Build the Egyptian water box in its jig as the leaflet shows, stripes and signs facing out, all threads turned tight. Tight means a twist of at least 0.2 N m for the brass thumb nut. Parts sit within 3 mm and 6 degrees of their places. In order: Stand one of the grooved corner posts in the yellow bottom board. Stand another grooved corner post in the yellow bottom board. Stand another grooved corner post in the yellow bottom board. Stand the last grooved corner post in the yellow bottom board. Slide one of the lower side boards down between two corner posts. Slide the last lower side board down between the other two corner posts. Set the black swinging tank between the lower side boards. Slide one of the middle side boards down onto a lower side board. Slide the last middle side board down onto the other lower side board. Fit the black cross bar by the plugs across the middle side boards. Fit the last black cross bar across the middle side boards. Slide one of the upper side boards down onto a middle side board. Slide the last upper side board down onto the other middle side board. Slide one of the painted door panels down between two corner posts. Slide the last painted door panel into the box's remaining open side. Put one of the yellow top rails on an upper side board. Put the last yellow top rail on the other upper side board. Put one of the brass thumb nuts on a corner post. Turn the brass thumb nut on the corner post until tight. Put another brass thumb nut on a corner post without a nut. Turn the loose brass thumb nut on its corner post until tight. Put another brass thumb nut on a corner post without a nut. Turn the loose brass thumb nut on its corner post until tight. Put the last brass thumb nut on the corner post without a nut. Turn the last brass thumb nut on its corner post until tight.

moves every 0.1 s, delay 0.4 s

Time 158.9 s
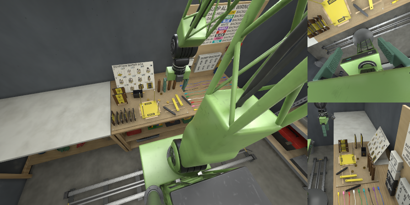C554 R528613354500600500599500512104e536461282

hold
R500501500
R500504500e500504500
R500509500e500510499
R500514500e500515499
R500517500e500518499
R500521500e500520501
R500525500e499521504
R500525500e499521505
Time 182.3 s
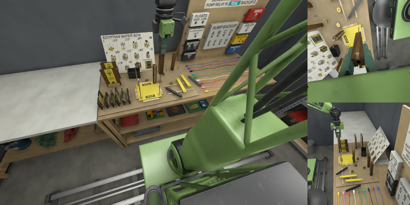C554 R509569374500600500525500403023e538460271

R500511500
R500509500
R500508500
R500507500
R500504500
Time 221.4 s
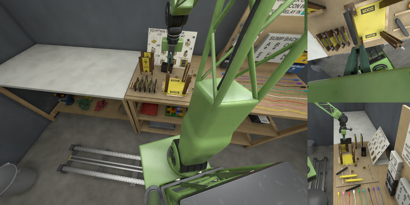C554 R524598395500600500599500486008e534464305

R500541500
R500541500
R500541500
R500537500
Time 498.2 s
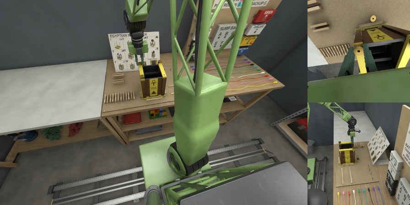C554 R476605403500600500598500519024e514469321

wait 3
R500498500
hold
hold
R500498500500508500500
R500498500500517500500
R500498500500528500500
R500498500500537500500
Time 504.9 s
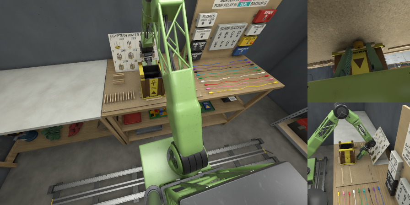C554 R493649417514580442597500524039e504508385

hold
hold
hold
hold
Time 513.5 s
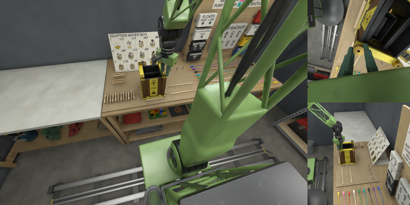C554 R515604376500600500434500575026e533462293

R500500500500540500500
R500500500500540500500
R500500500500540500500
R500500500500540500500
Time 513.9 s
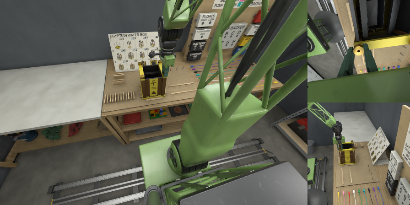C554 R515604375500600500489500599026e533462293

R500500500500540500500
R500500501500541500500
R500499501500541500500
R500499501500540500500
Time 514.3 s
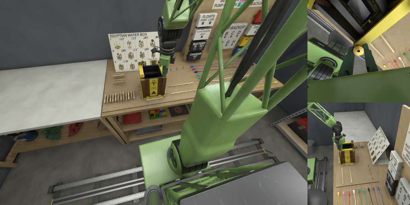C554 R515604375500600500547500588026e533462293

R499499500500540500500
R499499500500540500500
R500499500500540500500
R500499500500540500500
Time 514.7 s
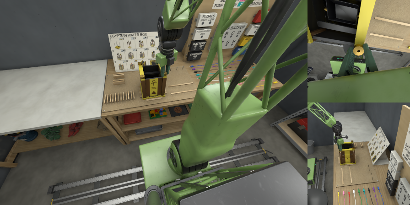C554 R515604375500600500589500545026e533462293

R500499500500541500500
R500499500500541501500
R500499500500540501500
R500499500500540500500
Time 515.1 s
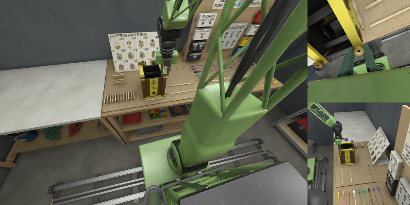C554 R515605375500600500599500487026e533462293

R500499500500540500500
R500499500500540500500
R501499500500540500500
R501499500500541500500
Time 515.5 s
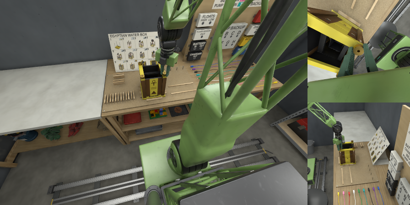C554 R515605375500600500579500438026e533462293

R500499500500541500500
R500499500500540500500
R500499500500540500500
R500499500500540500500
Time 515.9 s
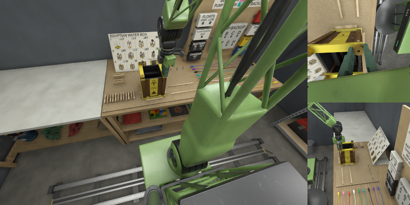C554 R515605376500600500522500402026e533462293

R500499500500540500500
R500499499500540500500
R500499499500537500500
R500499499500529500500
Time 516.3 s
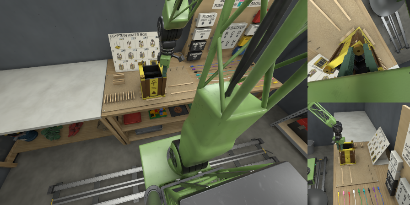C554 R515605376500600500462500407026e533462293

R500499500500519500500
R500499500500509500500
hold
hold
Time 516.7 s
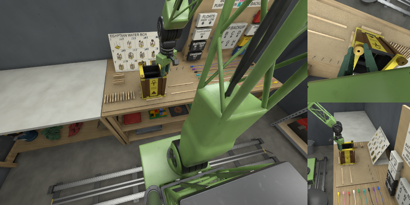C554 R515605376500600500421500439026e533462293

hold
hold
R500498500
hold
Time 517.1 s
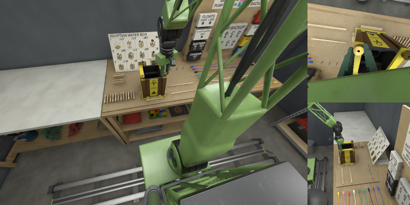C554 R515605376500600500416500446026e533462293

hold
R500498499500498500510
R500498499500494500500
R500498500500481500500
R500500500500467500500
R500501500500460500500
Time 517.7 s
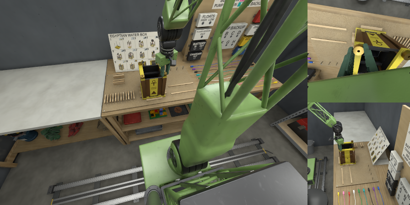C554 R515605375500600500417500445027e533462293

R500500500500459500500
R500500500500460500500
R500500500500460500500
R500500500500459500500
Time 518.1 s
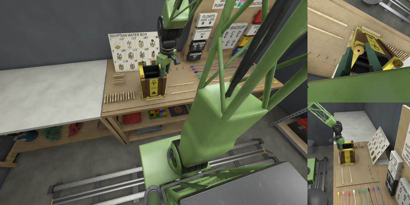C554 R515604375500600500447500415036e533462293

R500500500500459500500
R500500500500460500500
R500500500500460500500
R500500500500459500500
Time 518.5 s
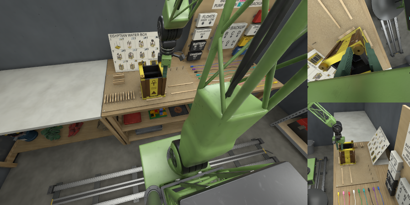C554 R515604375500600500505500400036e533462293

R500500499500459500500
R500500500500460500500
R500500500500460500500
R500500500500459500500
